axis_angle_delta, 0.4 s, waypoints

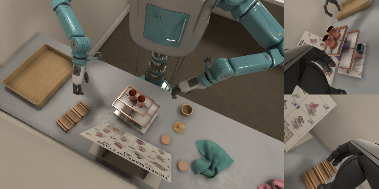R 471 -301 215, 1 0 -100, 100 0 1, 56, tips 15 11 124, 24 82 126, 6 82 126. L 372 180 274, 0 0 -100, -54 84 -1, 56, tips 15 -11 125, 24 -83 125, 6 -82 126. Base. Camera 798 73 1009, -43 -9 -90, -31 95 6

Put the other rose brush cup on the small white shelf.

done
